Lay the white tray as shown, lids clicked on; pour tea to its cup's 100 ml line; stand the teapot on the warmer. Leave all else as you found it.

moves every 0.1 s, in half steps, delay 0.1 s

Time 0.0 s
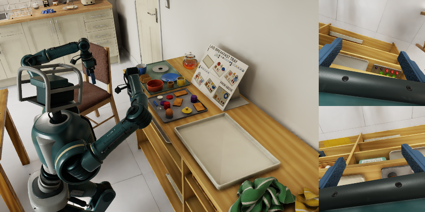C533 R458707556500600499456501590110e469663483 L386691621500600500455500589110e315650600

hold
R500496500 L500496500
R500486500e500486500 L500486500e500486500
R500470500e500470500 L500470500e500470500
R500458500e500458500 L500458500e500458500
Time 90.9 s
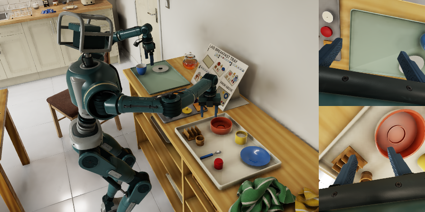C533 R551722560500600500600500493060e504664503 L467694683500600500465500594110e397659704

B499501577
B499501576
B499501572
B499500566
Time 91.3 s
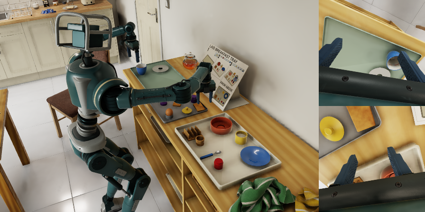C533 R550722591500600500599500513060e515664529 L443694695500600500448500585110e367659701

B499500558
B500500548
B500500536
B500500524
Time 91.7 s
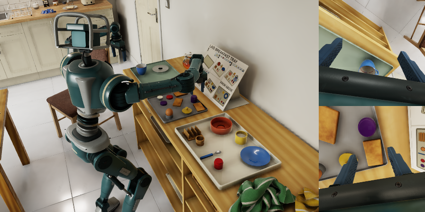C533 R543722619500600500595500531060e520663550 L418694701500600500433500574110e344659694

hold
hold
hold
hold
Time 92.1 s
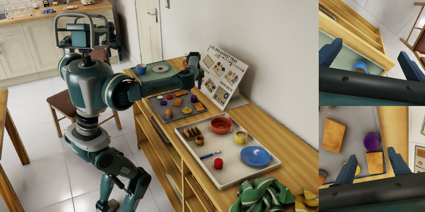C533 R539722628500600500593500537060e521663555 L410694702500600500428500570110e338659691

hold
R499526504
R500554508500498500500
R500570508
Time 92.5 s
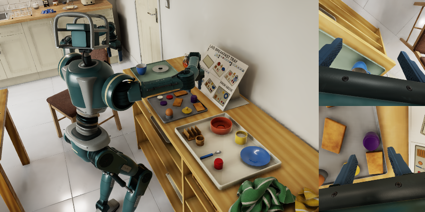C533 R540723628500600500593500536060e521664556 L410694702500600500428500570110e339659692

R499568504
R498556500
R500538500
R500518500
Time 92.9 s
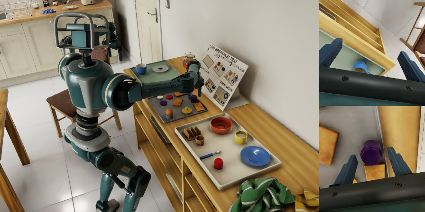C533 R539737629500600500593500537060e521671558 L410694702500600500428500570110e339659692

R500506500
hold
R500500500500500500495
hold
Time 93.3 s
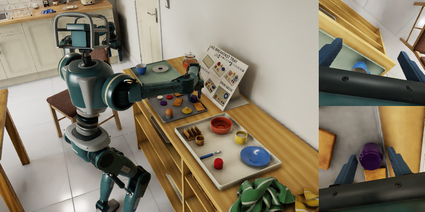C533 R539740629500600500593500537060e521672558 L410694702500600500428500570110e339659692

R500500500500500500495
hold
R500500500500500500495
hold
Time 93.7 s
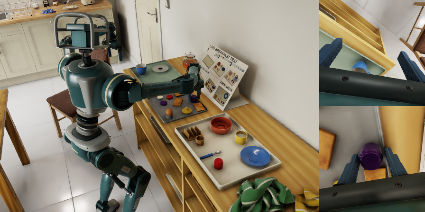C533 R539740629500600500593500537051e521672558 L410694702500600500428500570110e339659692

R500500500500500500495
hold
R500500500500500500495
hold
